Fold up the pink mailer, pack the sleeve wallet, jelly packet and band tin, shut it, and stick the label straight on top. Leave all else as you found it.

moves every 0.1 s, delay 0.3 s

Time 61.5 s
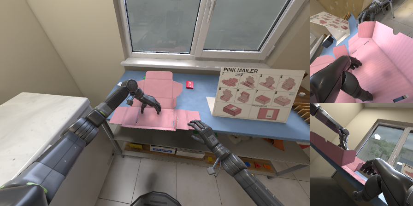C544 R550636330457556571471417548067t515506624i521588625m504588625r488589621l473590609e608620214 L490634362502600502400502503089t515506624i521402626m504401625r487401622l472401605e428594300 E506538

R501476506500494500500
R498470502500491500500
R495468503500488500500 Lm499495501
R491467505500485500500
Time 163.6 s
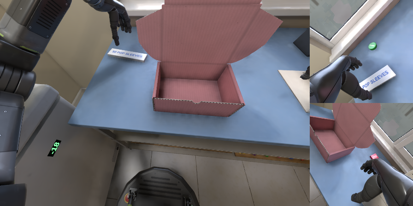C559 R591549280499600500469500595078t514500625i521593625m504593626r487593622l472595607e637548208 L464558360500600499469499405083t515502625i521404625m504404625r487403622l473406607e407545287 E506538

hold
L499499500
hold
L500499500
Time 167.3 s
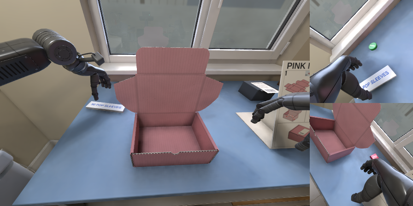C538 R581558291499600500454500589078t514500625i521593625m504593626r487593622l472595607e637557227 L442568349500600500485500401083t515502625i521404625m504404625r487403622l473406607e395533260 E496517

L499526498t500498499i500504500m500505500r500503500l500502501
L499521499t500500499i500503499m500505500r500502500
L500512499t500498500i500501500
L500505499t500497500i500502500
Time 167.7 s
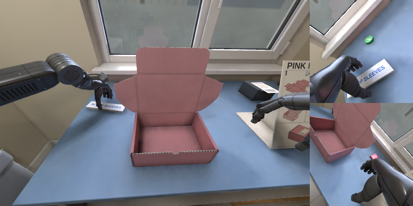C538 R581558291499600499454500589078t514500625i521593625m504593626r487593622l472595607e637557227 L442583348500600500486500401074t515498625i521410626m504408625r487409622l473409608e393538259 E496517

Lt500491500i500505500m500503500
Lt500497500i500503500r500503500l500502500
Lt500496500i500505500m500505500r500505500l500505500
Lt500496500i500505500m500505500r500505500l500505500
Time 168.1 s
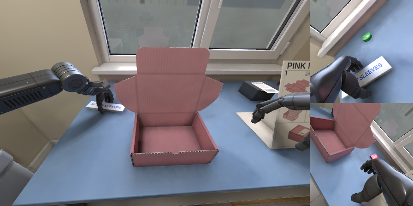C538 R581558291499600500454500589078t514500625i521593625m504593626r487593622l472595607e637557227 L442588348500600500486500401068t515495625i521413625m504412625r487411622l473409609e392540259 E496517

Lt500497500i500505500m500505500r500505500l499505500
Lt500496500i500505500m500505500r500505500l499506500
Lt500496500i500505500m500505500r500505500l500505500
Li500505500m500505500r500505500l500505500
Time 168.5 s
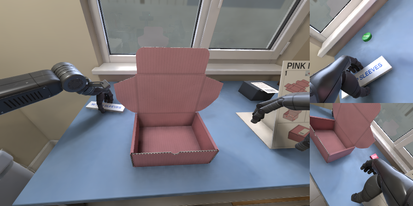C538 R581558291499600500454500589078t514500625i521593625m504593626r487593622l472595607e637557227 L442588348500600500486500401056t515489625i521419625m504417625r487416622l473415609e392541259 E496517

Lt500496500i500505500m500505500r500505500l500506500
Lt500501500i500501500m500505500r500505500l500506500
Li500499500m500505500r500505500l500505500
Lt500494499i500503499m500500499r500506500
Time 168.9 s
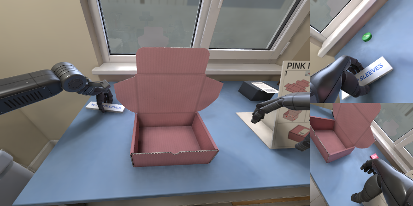C538 R581558291499600499454500589078t514500625i521593625m504593626r487593622l472595607e637557227 L442588348500600500486500401047t515486625i521424625m504424625r487422622l473422609e392541259 E496517

Lt501487498i500506499m500500499
L499496499t501482497i500508499m500501499r500502499
L499481499t500484498m500503500r500503499
L499465499i500509499m500504500l500502500e504485499
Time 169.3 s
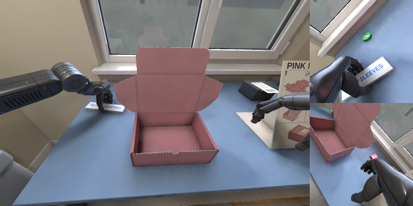C538 R581558291499600500454500589078t514500625i521593625m504593626r487593622l472595607e637557227 L442588348500600500486500401045t516486624i521426625m504426625r487428622l473428609e392541259 E496517

L500456499m500504499r501503499e506481499
L500458498t499485498l500501500e507483500
L500473499
L500489499
